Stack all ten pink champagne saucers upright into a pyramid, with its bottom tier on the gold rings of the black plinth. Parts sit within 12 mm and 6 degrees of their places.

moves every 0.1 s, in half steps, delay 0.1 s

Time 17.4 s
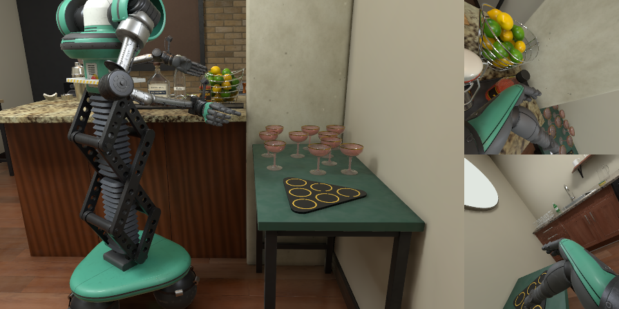C516 R501552557592519467470483406096t515488623i521606624m504606625r487607622l472604602e402526548 L454515713573512432440463429096t515512623i521394624m504394625r487393622l472396602e323514708

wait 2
B500498498
B499496496
B498495494
B498494493
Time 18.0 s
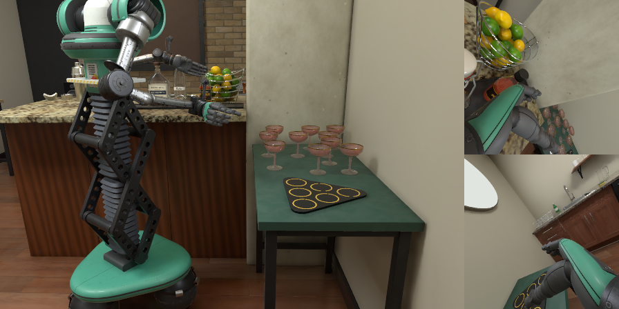C516 R501552556592519466469483406096t515488623i521606624m504606625r487607622l472604602e402526547 L455515712572512432440463430096t515512623i521394624m504394625r487393622l472396602e324514708

B498492492
B498491491
B498491490
B498491489
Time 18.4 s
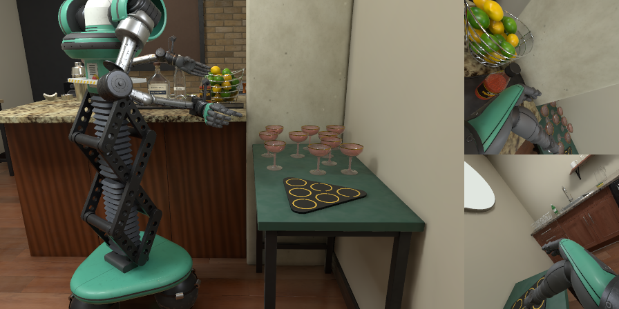C516 R502552549591519464467483407096t515488623i521606624m504606625r487607622l472604602e403526544 L460515707570512430438463431096t515512623i521394624m504394625r487393622l472396602e328514707

B498490489
B498490490
B498491491
B498493491
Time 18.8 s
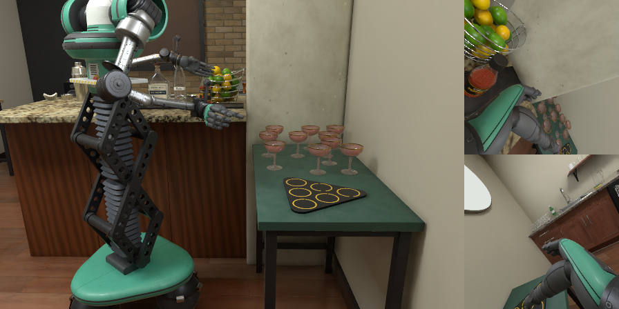C516 R503552542590519461464483408096t515488623i521606624m504606625r487607622l472604602e403526540 L466515701568512428436463433096t515512623i521394624m504394625r487393622l472396602e334514705

B498494492
B498495494
B499496496
hold
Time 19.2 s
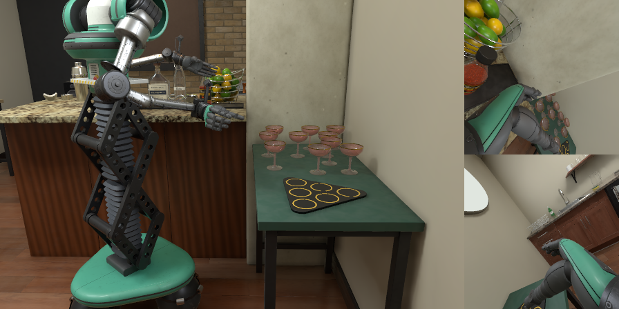C516 R502552537589519459462483409096t515488623i521606624m504606625r487607622l472604602e403526537 L469515697566512426434463435096t515512623i521394624m504394625r487393622l472396602e337514703

hold
hold
hold
hold
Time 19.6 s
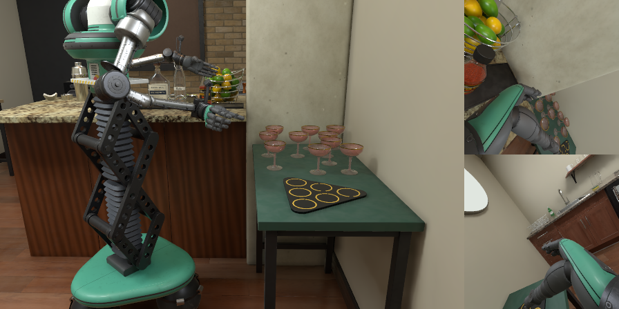C516 R502552537589519459462483409096t515488623i521606624m504606625r487607622l472604602e403526536 L469515696566512426434463435096t515512623i521394624m504394625r487393622l472396602e338514703

hold
hold
hold
hold
hold
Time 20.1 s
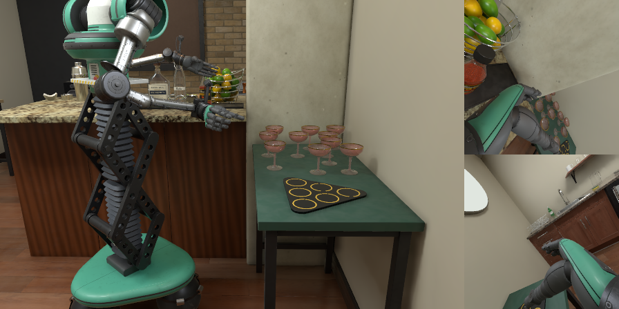C516 R502552537589519459462483409096t515488623i521606624m504606625r487607622l472604602e403526536 L469515696566512426434463435096t515512623i521394624m504394625r487393622l472396602e338514703

hold
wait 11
Le497488510
L500498500e494468526
Le492454535
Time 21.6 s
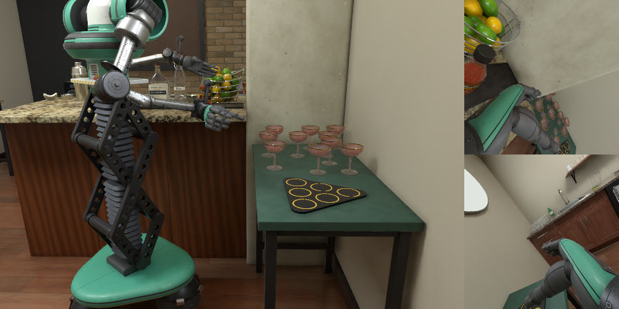C516 R502552537589519459462483409096t515488623i521606624m504606625r487607622l472604602e403526536 L469515696566512426434463435096t515512623i521394624m504394625r487393622l472396602e338513704

Le495450535
Le498450532
L500498500e500450528
Le500452526
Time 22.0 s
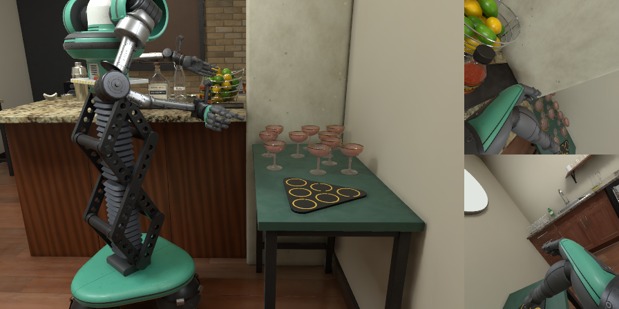C516 R502552537589519459462483409096t515488623i521606624m504606625r487607622l472604602e403526536 L469515696566512426434462435096t515512623i521394624m504394625r487393622l472396602e336503711

Le502454523
hold
hold
L500500500
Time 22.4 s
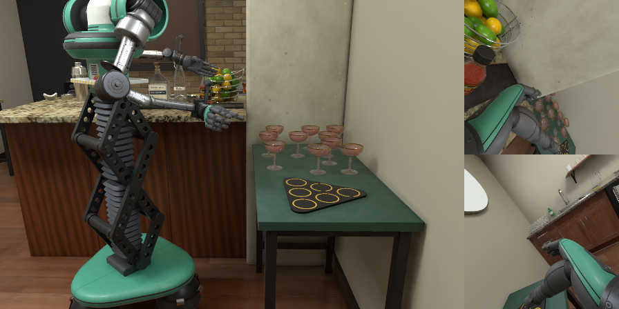C516 R502552537589519459462483409096t515488623i521606624m504606625r487607622l472604602e403526536 L469515696566512426434462435096t515512623i521394624m504394625r487393622l472396602e337495716

hold
hold
B500499499
B499494492
B496484479
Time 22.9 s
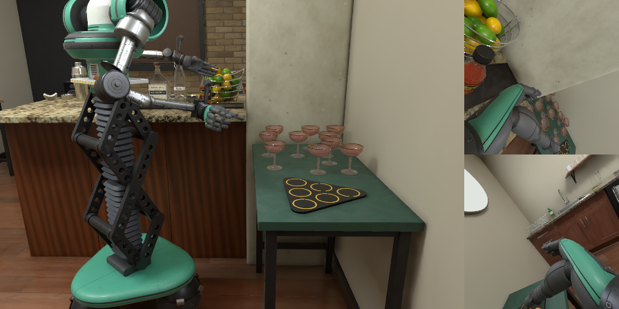C516 R502552536589519458461483409096t515488623i521606624m504606625r487607622l472604602e403526536 L470515696566512426434462435096t515512623i521394624m504394625r487393622l472396602e337495716

B493473465
B491465454
L509498486503500500500 B490462449
B490462449
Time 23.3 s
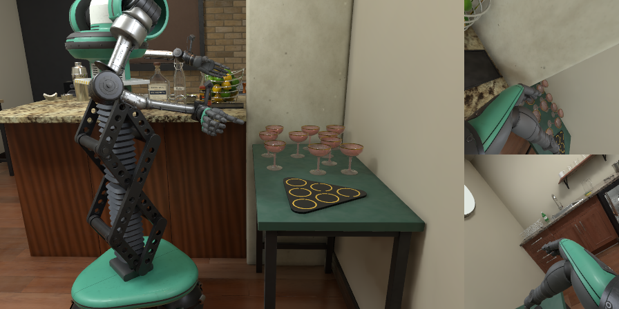C516 R500552512584519449451483414096t515488623i521606624m504606625r487607622l472604602e401526526 L486515675557512419427462443096t515512623i521394624m504394625r487393622l472396602e353495710

B491466454
B493474464
B496484478
B499493490
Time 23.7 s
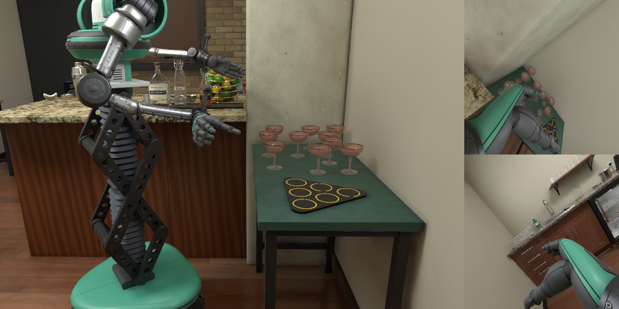C516 R494552485576520439441484421096t515488623i521606624m504606625r487607622l472604602e398526511 L501515648547513412420463452096t515512623i521394624m504394625r487393622l472396602e375495700

B503493490
B508486479
B513475465
B516465453
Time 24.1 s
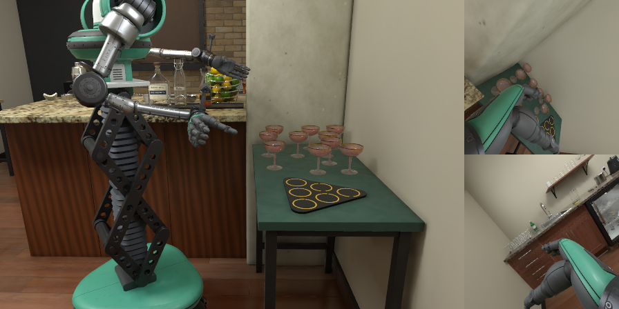C516 R492551479573519435437483424096t515488623i521606624m504606625r487607622l472604602e398526507 L506515642542511410418463457096t515512623i521394624m504394625r487393622l472396602e384495698

B519457442
B521451434
B522448429
B523446427
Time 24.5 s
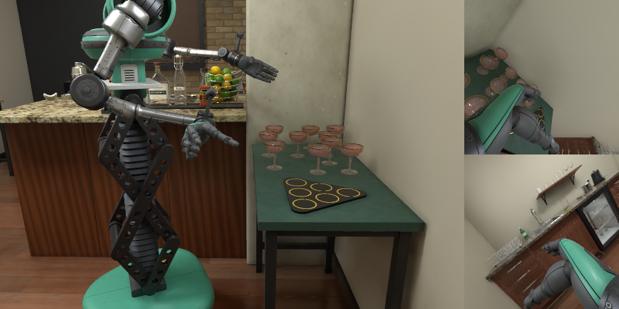C516 R490552449560519422424483437096t515488623i521606624m504606625r487607622l472604602e401526497 L534515606525512404411463472096t515512623i521394624m504394625r487393622l472396602e419495687

B523447427
B522449430
B520453435
B518458442
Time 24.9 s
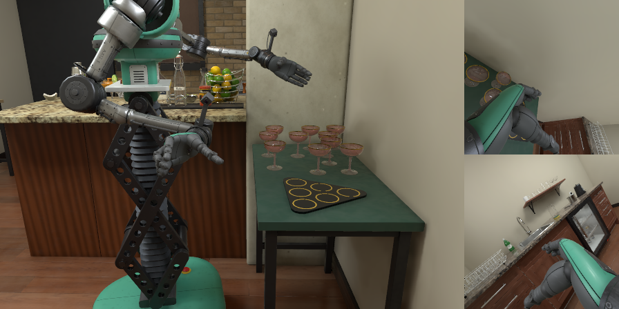C516 R478552417542520411412483455096t515488623i521606624m504606625r487607622l472604602e401526483 L556516561503512401407463492096t515512623i521394624m504394625r487393622l472396602e461495664

B516465452
B512474464
B508485478
B503494491
